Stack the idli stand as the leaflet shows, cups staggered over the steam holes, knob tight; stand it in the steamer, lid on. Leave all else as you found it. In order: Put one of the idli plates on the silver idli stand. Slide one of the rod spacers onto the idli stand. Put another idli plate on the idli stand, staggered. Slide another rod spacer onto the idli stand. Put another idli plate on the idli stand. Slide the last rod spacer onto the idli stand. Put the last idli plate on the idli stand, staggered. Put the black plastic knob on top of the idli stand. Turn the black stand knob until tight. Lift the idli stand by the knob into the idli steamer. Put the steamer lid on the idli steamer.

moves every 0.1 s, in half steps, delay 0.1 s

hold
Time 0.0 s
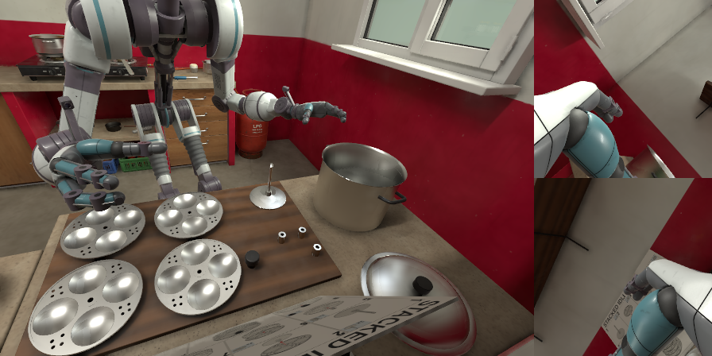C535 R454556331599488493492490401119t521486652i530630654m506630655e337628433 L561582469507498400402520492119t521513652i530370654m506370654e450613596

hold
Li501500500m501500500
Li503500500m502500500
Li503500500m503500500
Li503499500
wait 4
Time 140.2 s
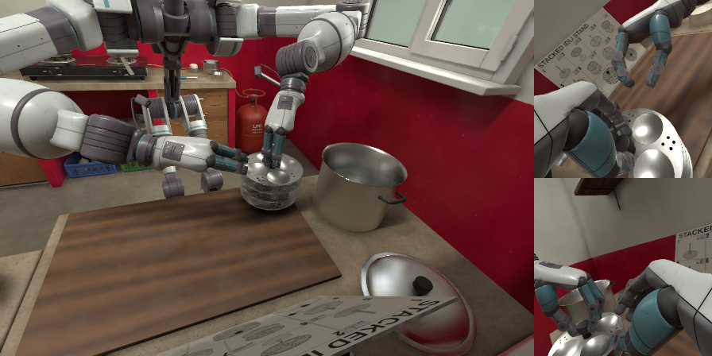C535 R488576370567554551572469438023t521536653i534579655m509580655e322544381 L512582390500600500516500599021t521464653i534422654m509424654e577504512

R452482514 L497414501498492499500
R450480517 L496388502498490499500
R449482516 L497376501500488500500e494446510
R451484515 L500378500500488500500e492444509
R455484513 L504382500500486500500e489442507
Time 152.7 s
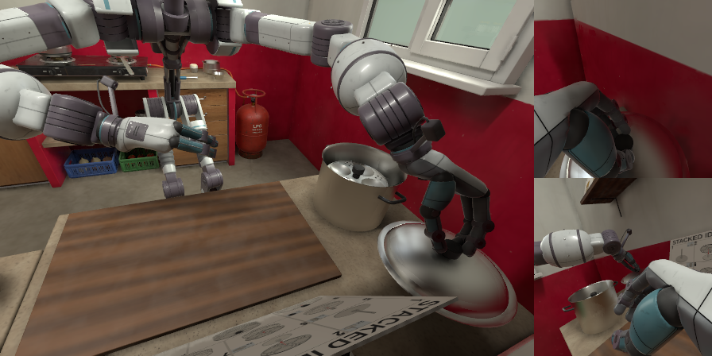C535 R470570375567554551572469438023t521536653i534579655m509580655e305539390 L588576321504586449400500493023t522461651i533417654m509418653e552517462

L485416561500508500500e552452570
L479448590e563464593
L475474606501506503500e564474603
L471496613e560486610
L472500614501506503500e554490609
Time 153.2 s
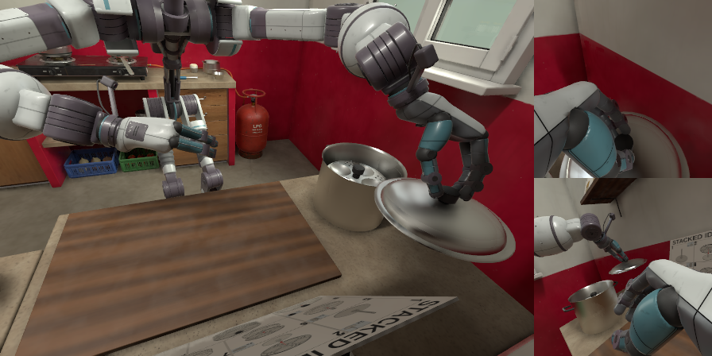C535 R470570375567554551572469438023t521536653i534579655m509580655e304539390 L584558337502586448400501497023t522461651i533417654m509418653e564507480

L470504614e547498605
L470504614502504501500e541502603
L470502614502504501500e535502602
L471498613502504501500e529496601
L472500611503504502500e524498598
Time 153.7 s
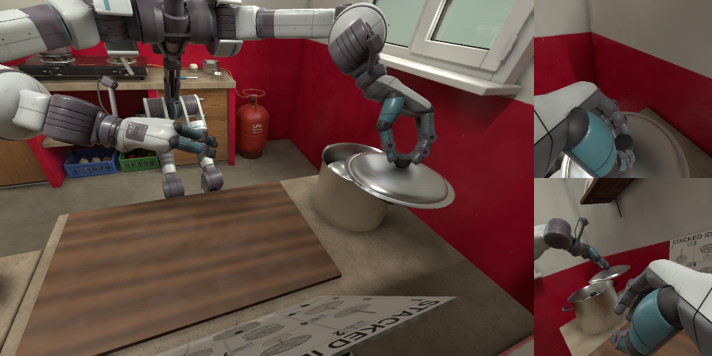C535 R470570375567554550572469438023t521536653i534579655m509580655e304539389 L577558365500585448400501501023t522461651i533417654m509418653e576506506

L474502603503504502500e519504593
L479508583501504503500e512504574
L484514558
L492512530
hold
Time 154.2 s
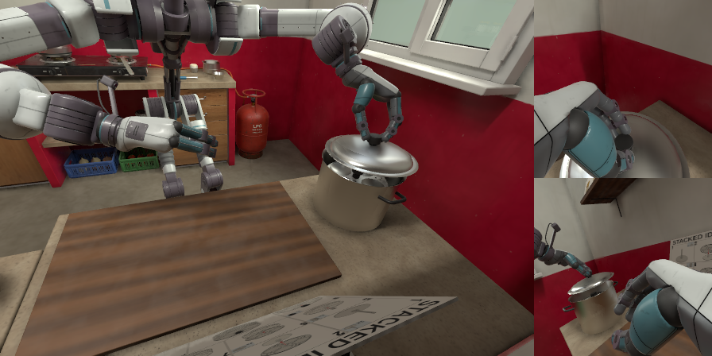C535 R470570375567554550572469438023t521536653i534579655m509580655e305539390 L571558388499585448400500503023t522461651i533417654m509418653e580506527

hold
hold
hold
L499510502504500500500
L501522503507500500500
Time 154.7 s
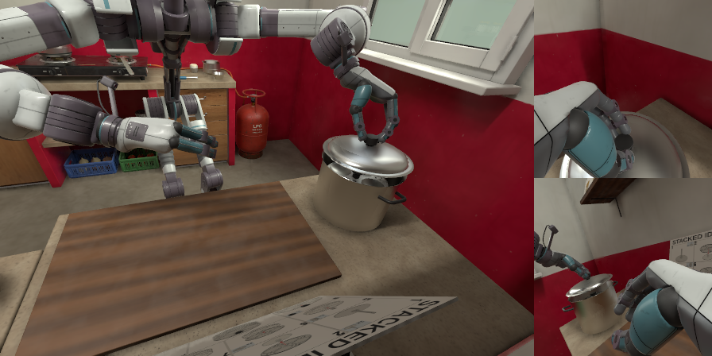C535 R470570375567554551572469438023t521536653i534579655m509580655e305539390 L571560389498586448400500504023t522461651i533417654m509418653e580507528

L501526503507500500500
L501522503504500500500
L499516502
L499512502
L500506500
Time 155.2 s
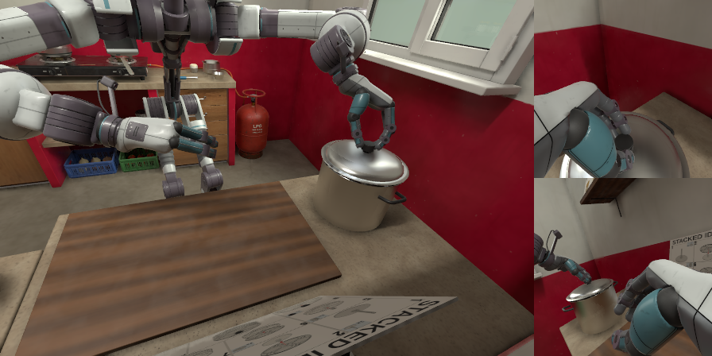C535 R470570375567554551572469438023t521536653i534579655m509580655e305539390 L571566390498588452400499504023t522461651i533417654m509418653e580508526

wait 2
L500500500t501482495i499510498m500509497
Lt501489497i499507499m500506498
Lt500496499i500502499m500502499
Lt500500499i500500499m499500500
Li500499500m500499500
Lt500500499
L500500500t500501500i500499500m500499500
L502496501t500502501i500498500m500498500
L500478507t500508501i500493500m500493500
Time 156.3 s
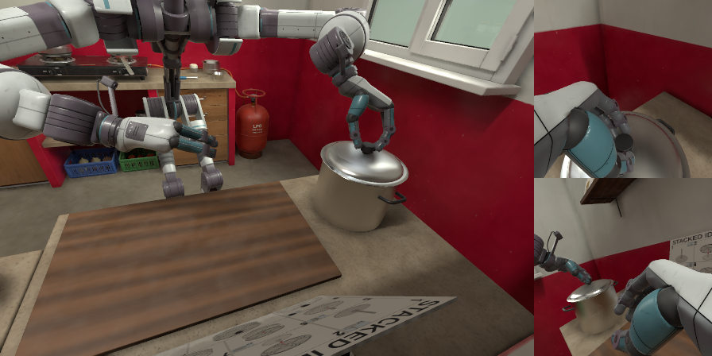C535 R470570375567554551572469438023t521536653i534579655m509580655e305539390 L571566390498588452400499504027t522463651i534415654m509417653e580509526

L500456519t500511501i500491500m500491500e500478519
L501436542i500494500m500494501e502476543
L501432566t499506501i500498500e501476566
L502440583i500501501
L504454588
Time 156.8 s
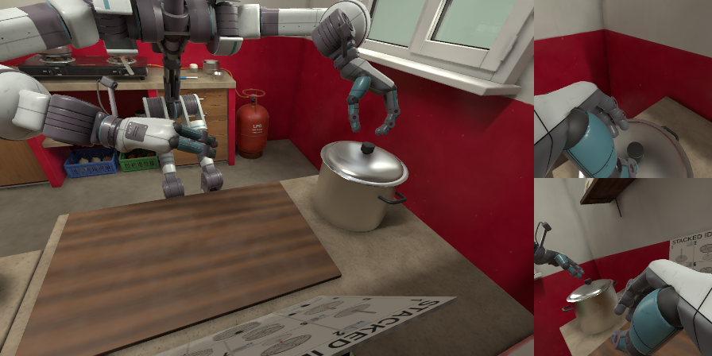C535 R470570375567554551572469438023t521536653i534579655m509580655e305539390 L571555397498588452400500504047t522475653i534407654m509408654e581505534

L505466575i500501500
L502478555
L501488526
L499498509
hold
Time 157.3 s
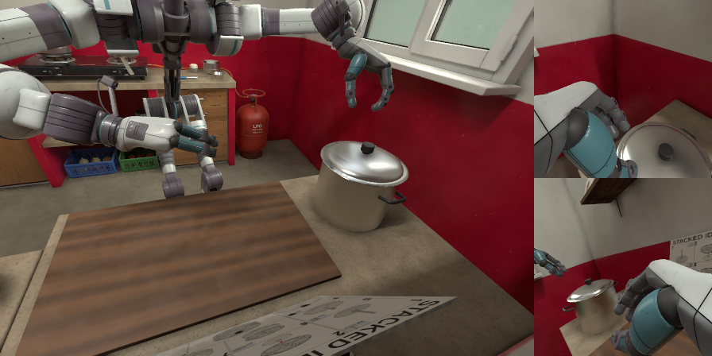C535 R470570375567554550572469438023t521536653i534579655m509580655e305539390 L571547414498588452400499504048t521476653i534408654m509408654e581505551

hold
hold
hold
hold
hold
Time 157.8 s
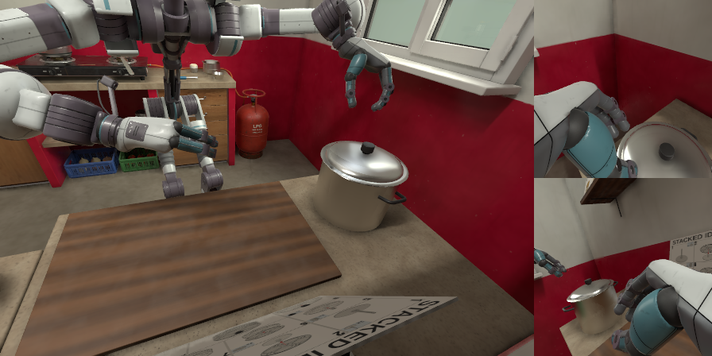C535 R470570375567554550572469438023t521536653i534579655m509580655e305539390 L572547414498588452400499504048t521476653i534408654m509408654e581505551

hold
hold
hold
hold
hold
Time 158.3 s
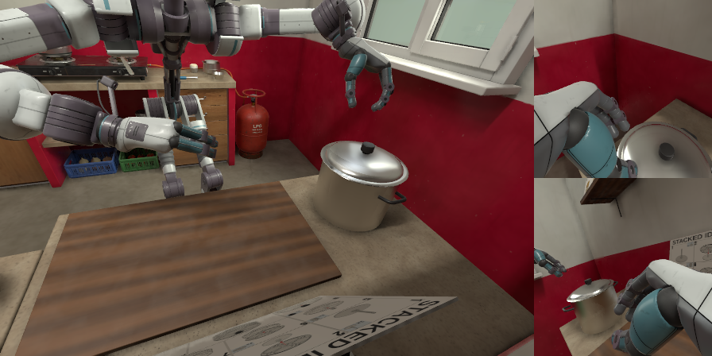C535 R470570375567554551572469438023t521536653i534579655m509580655e305539390 L571547413498588452400499504048t521476653i534408654m509408654e581505551

done
